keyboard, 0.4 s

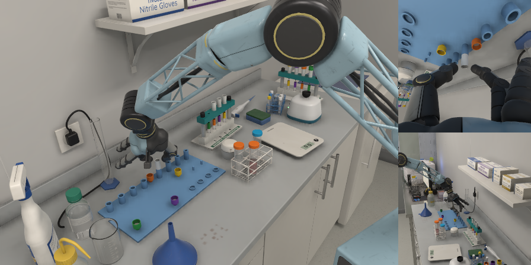R -174 600 898, 2 87 50, -100 0 3, 29, tips 0 -27 176, 30 121 160, 0 25 178, -30 124 157. Base. Camera 1592, -3 50 87, 100 5 0

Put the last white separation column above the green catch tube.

> f11
